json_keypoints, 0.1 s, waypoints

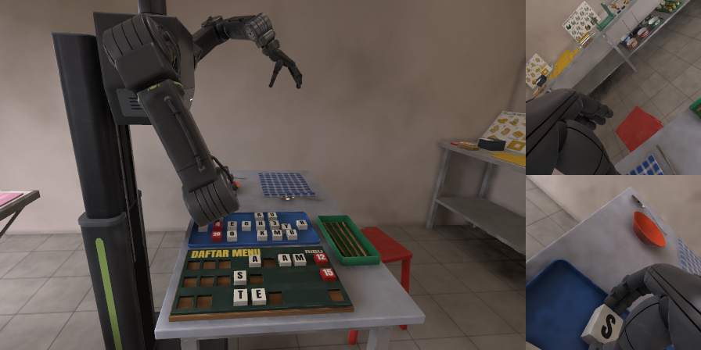R 194 102 24, 0 0 -100, 6 100 0, 37, tips 12 14 105, 20 64 106, 5 63 105, -8 34 56, -18 33 50. L 429 203 470, 0 0 -100, -100 0 0, 81, tips 13 10 103, 18 -89 104, 3 -90 105, -11 -90 102, -24 -88 86. Base. Camera 241 -796 482, 11 94 -32, 99 -11 3
{"right": {"points": [194.2, 101.3, 144.1, 192.4, 73.3, 24.0, 195.9, 130.5, 24.3], "thumb": [12.3, 13.6, 104.7], "index": [20.0, 63.9, 105.7], "middle": [5.4, 63.1, 105.1], "ring": [-8.5, 33.5, 55.6], "little": [-17.7, 33.2, 49.6]}, "left": {"points": [429.4, 202.9, 590.0, 378.8, 202.8, 470.2, 479.4, 202.9, 469.9], "thumb": [12.6, 10.4, 103.3], "index": [17.7, -89.1, 104.2], "middle": [3.3, -89.6, 105.2], "ring": [-10.5, -90.1, 102.1], "little": [-23.7, -87.9, 85.7]}, "base": [0.0, 0.0, 0.000]}

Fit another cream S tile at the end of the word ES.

{"right": {"points": [194.6, 102.1, 142.2, 192.5, 82.4, 22.2, 195.3, 121.1, 22.1], "thumb": [12.3, 17.6, 104.7], "index": [20.0, 57.9, 105.7], "middle": [5.4, 58.1, 105.1], "ring": [-8.5, 33.4, 55.5], "little": [-17.9, 33.2, 48.1]}, "left": {"points": [429.2, 202.6, 590.1, 378.8, 202.5, 470.2, 479.4, 202.6, 470.0]}, "base": [0.5, 0.2, 0.000]}
